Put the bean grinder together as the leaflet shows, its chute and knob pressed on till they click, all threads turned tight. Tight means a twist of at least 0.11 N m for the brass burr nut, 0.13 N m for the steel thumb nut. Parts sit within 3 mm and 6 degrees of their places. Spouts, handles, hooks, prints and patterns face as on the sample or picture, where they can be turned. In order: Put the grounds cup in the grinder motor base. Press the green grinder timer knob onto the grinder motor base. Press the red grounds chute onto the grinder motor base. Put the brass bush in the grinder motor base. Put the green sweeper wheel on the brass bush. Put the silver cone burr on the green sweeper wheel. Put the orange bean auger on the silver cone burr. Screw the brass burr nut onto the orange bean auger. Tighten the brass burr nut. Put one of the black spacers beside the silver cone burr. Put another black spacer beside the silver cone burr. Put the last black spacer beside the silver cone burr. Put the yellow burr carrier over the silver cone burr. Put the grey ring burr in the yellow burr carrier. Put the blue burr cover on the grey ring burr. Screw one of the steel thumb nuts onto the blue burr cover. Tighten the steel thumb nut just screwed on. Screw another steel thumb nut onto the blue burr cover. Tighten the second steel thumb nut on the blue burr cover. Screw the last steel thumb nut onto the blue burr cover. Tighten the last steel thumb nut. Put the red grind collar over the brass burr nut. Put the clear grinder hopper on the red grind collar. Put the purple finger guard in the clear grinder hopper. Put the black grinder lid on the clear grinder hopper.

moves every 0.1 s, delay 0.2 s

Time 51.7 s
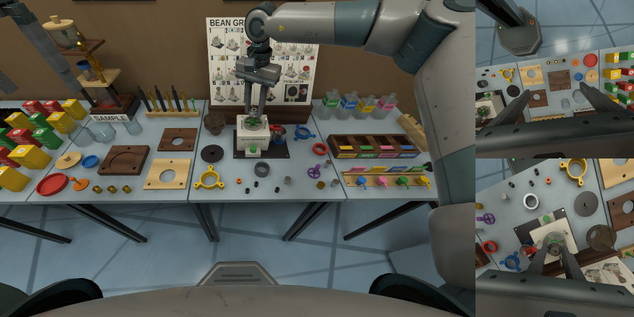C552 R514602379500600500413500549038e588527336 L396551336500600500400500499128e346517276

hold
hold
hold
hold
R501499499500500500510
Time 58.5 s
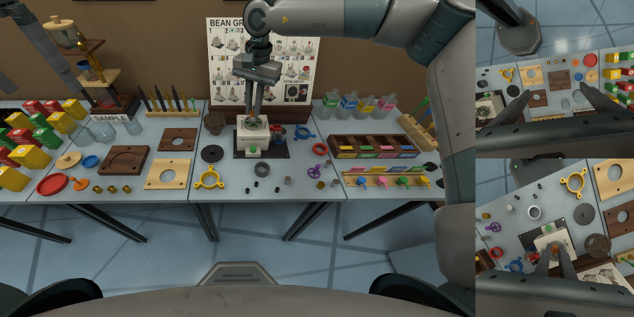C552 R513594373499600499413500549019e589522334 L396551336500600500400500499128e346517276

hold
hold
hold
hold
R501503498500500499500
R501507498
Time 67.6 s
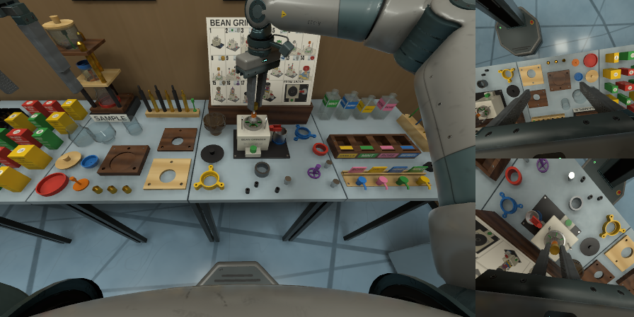C552 R514593380500600500418500442024e587526336 L396551336500600500400500499128e346516276

hold
R502503500
R502506500
R502508499
R502508499
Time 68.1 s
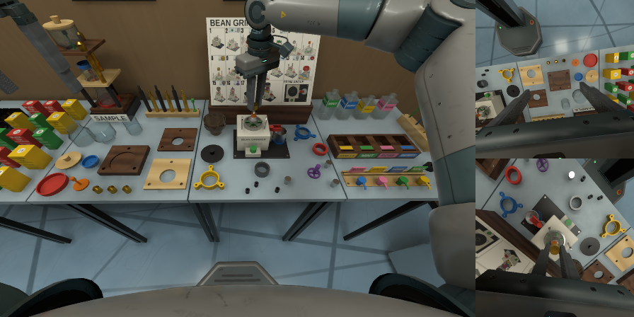C552 R514594380500600500419500442024e587526336 L396551336500600500400500499128e346517276

R501508499
R501507499
hold
R501502499
hold
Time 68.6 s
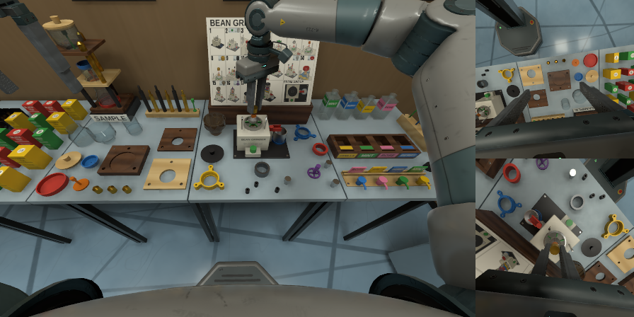C552 R514597380500600500419500442025e588528336 L396551336500600500400500499128e346517276

hold
R501501499500519500492
R501501499500538500500
R501501499500557500500
R501501499500567500500e497492499
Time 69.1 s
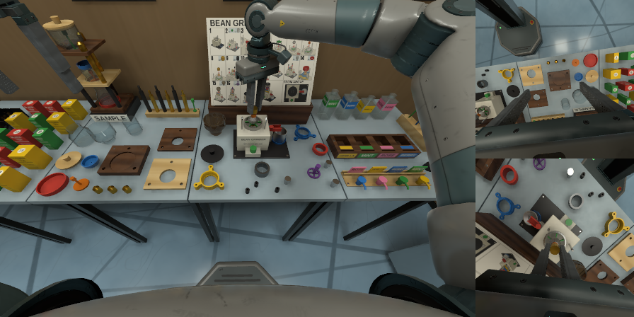C552 R514597380500600500414500450024e588528336 L396551336500600500400500499128e346517276

R501501499500573500504
R501501499500575500500
R501501499500576500500
R501501499500576500500e495489498
R501501499500576500500
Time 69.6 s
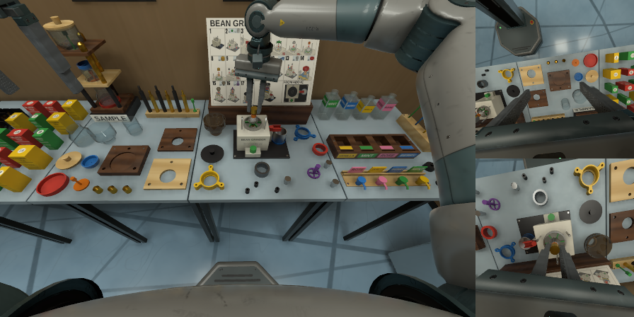C552 R514598380500600500408500539024e587525336 L396552336500600500400500499128e346517276

R501501499500575500500
R501501499500575500500
R501501499500575500500e492486498
R501501499500576500500
R501501499500576500500
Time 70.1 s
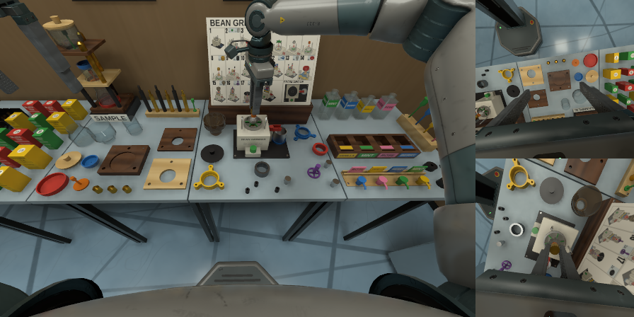C552 R514597380500600500488500599024e586520335 L396551336500600500400500499128e346517276

R501501499500576500500
R501500499500576500500
R501500499500575500500e489483496
R501500499500575500500
R501500499500575500500
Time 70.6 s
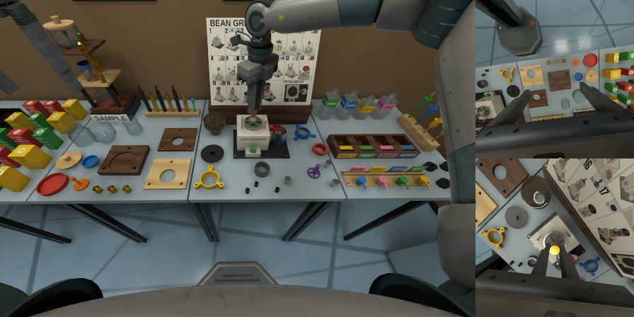C552 R514598380500600500580500560024e584514333 L396551336500600500400500499128e346517276

R501500500500576500500
R501500500500575500500
R501500500500575500500e484482495
R501500500500575500500
R501500500500576500500
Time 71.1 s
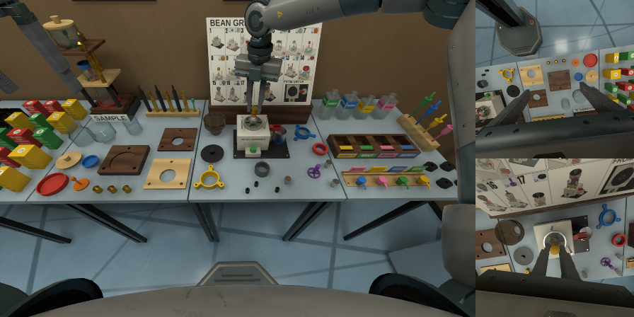C552 R514598380500600500587500452024e579505330 L396551336500600500400500499128e346517276

R501500499500576500500
R501500499500573500500
R501500499500562499500
R501500499500548499500
R501500499500530500500
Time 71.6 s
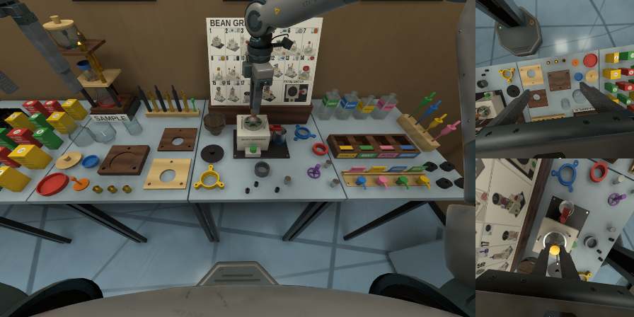C552 R514598380500600500513500401024e574498328 L396551336500600500400500499128e346517276

hold
R501500499500506500500
hold
hold
hold
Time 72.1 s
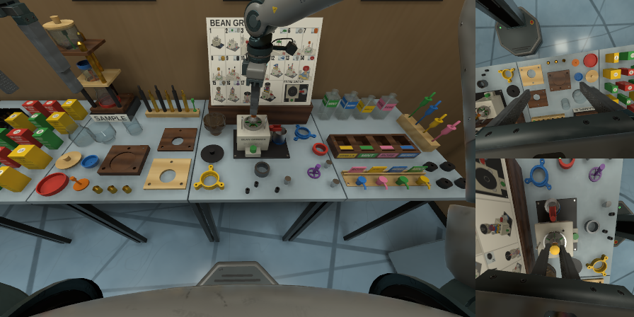C552 R514598380500600500478500402024e571494326 L396551336500600500400500499128e346517276

R501500499500499500510
R501500499500499500506
hold
hold
R501499499500490500500
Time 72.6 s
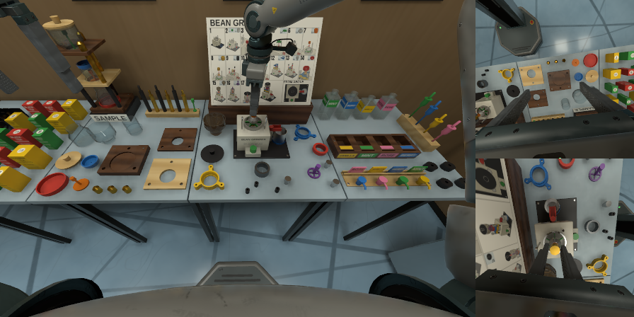C552 R514598380500600500478500402030e571494326 L396551336500600500400500499128e346516276

R501499499500472500500e512516508
R502499499500452500500
R502499499500438500500
R502499499500430500500
R501499499500426500500
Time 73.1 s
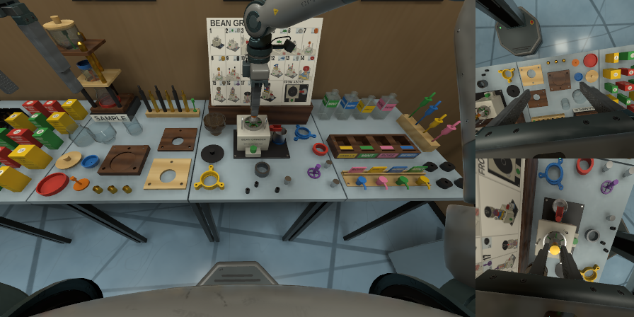C552 R514598380500600500511500401030e574497327 L396551336500600500400500499128e346517276

R501499499500425500500
R501499499500424500500
R501500499500424500500
R501500499500424501500
R501499499500424501500
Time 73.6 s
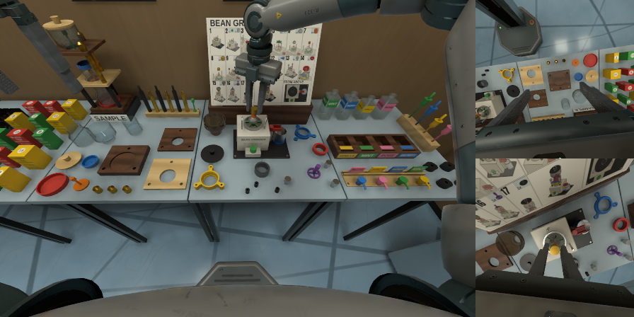C552 R514598380501600500595499468030e581508331 L396551336500600500400500499128e346517276

R501499499500424500500e506519506
R501499499500424500500
R501500499500424500500
R501499499500424500500
R501499499500424500500e503515504
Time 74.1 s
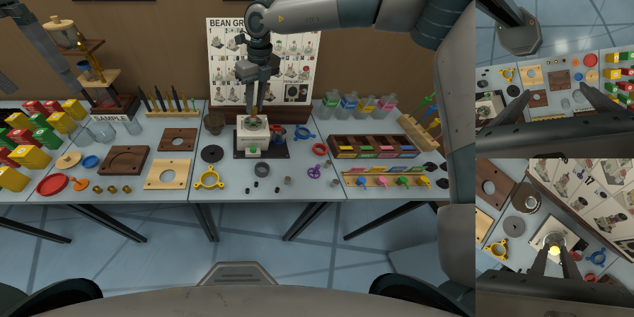C552 R514598380500600500574500567030e585516333 L396551336500600500400500499128e346517276

R501499499500424500500
R502500499500424500500
R501499499500424500500
R501499499500424500500e501514504
R501499499500424500500
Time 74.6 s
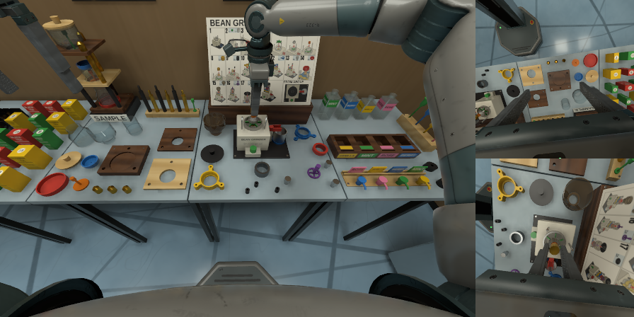C552 R514598380500600500489500599030e586520335 L396551336500600500400500499128e346517276

R501499498500424500500
R501500498500424500500
R501499499500424500500e499511503
R501499499500424500500
R502499499500424499500
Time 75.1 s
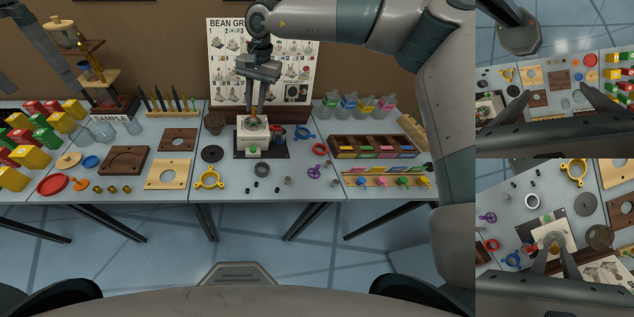C552 R514598380500600500404500529030e588527336 L396552336500600500400500499128e346517276

R501499499500431500500
R501499499500443500500
R501500499500461500488
R501499499500478500500
hold
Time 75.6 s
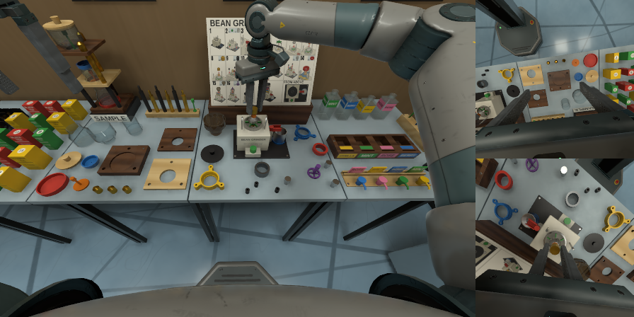C552 R514598380500600500415500448030e588530336 L396552336500600500400500499128e346517276

hold
R502499499500510500493
R502499499500529500500e496494500
R502499499500549500504
R501499499500563500500
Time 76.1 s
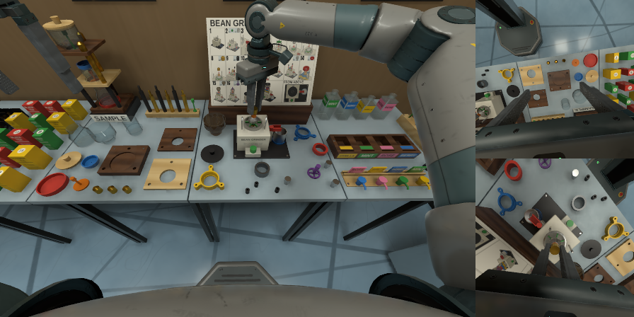C552 R514598380500600500419500442024e588531337 L396552336500600500400500499128e346517276

R501499499500571500500
R501499499500574500500
R501499499500575500500e495489499
R501499499500575500500
R501499499500575500500
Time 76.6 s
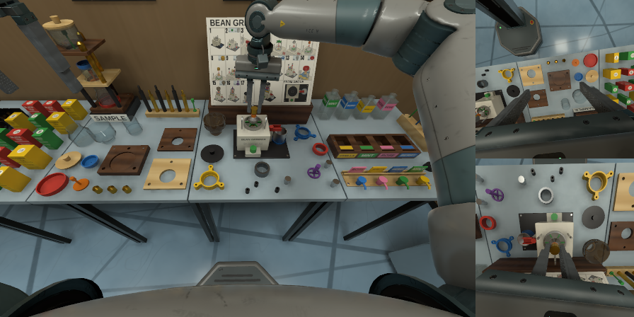C552 R514598380500600500407500536024e588526336 L396551336500600500400500499128e346516276

R501499499500576500500
R501499499500576500500e494487498
R501499499500577500500
R501499499500578500500
R501499499500579500500
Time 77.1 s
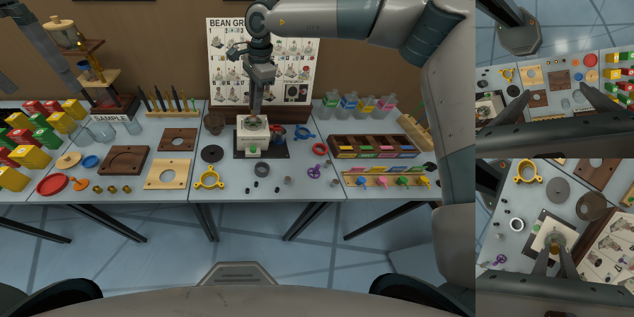C552 R514598380500600500485500599024e587521335 L396551336500600500400500499128e346517276

R501499499500579500500
R501499499500579500500e492485497
R501499500500579500500
R501499500500579500500
R501499500500580500500
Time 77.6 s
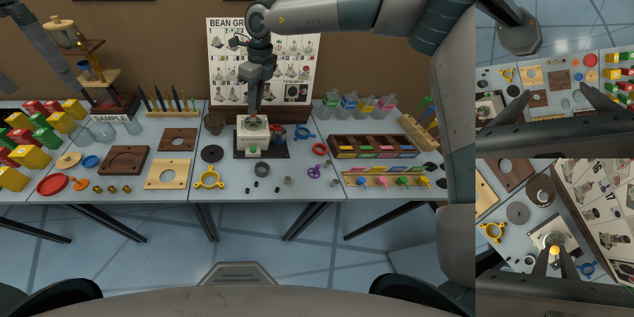C552 R514598380500600500581500559024e585515333 L396551336500600500400500499128e346517276

R501499500500580500500e489483496
R501499500500580500500
R501499500500579500500
R501499500501579500500
R501499500501579500500e483480494
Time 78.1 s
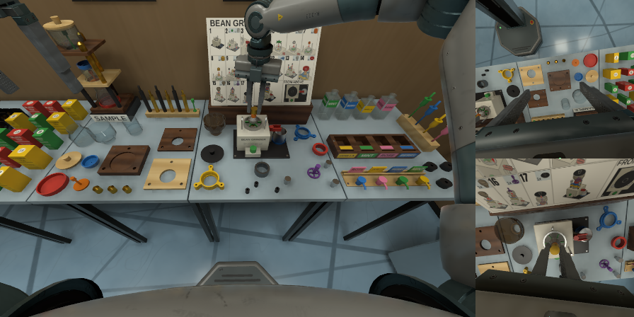C552 R514598380500600500589500454024e581508331 L396551336500600500400500499128e346517276

R501499500500579500500
R501499500500580500500
R501499499500577499500
R501499499500565499500
R501499499500549499500
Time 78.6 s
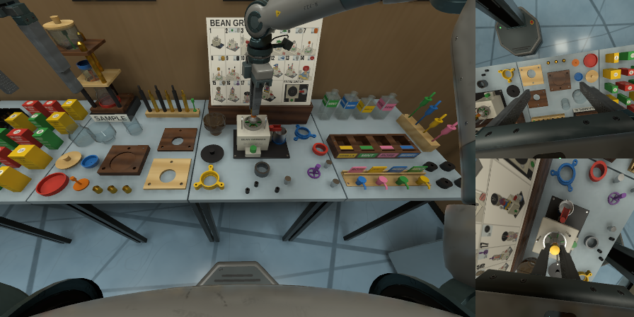C552 R514598380500600500510500401024e577501329 L396551336500600500400500499128e346517276

R501499499500530500500
hold
hold
hold
hold
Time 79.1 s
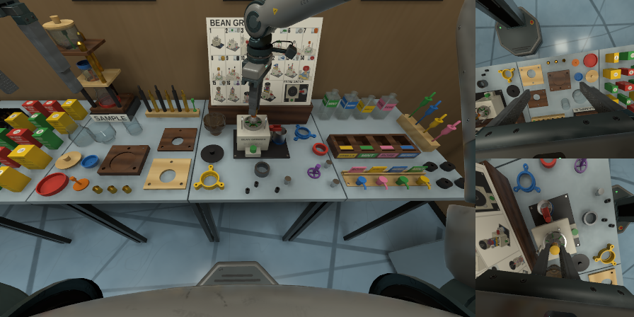C552 R514598380500600500457500410024e572496327 L396551336500600500400500499128e346516276

R501499499500500500510
R501499499500500500506
hold
hold
hold
R502499499500488500500
